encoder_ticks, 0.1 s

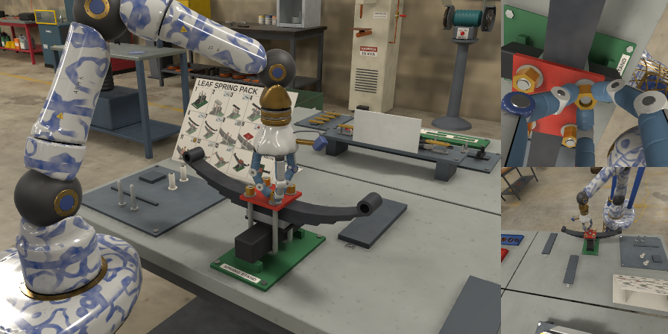R joints -3 21 -49 102 17 65 142, 404 -256 1036, -1 0 -100, -97 24 1, 14, tips 0 -14 146, 14 7 146, -13 8 146. Torso joints 528. Base. Camera -306 -750 1441, 73 57 -38, 61 -79 -2
2015,2293,1492,3205,2244,2787,3666,14,0,-14,146,14,7,146,-13,8,146,528,0,0,2048

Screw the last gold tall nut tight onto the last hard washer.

2019,2287,1501,3206,2237,2787,3631,15,0,-15,146,15,8,146,-14,8,146,528,0,0,2048
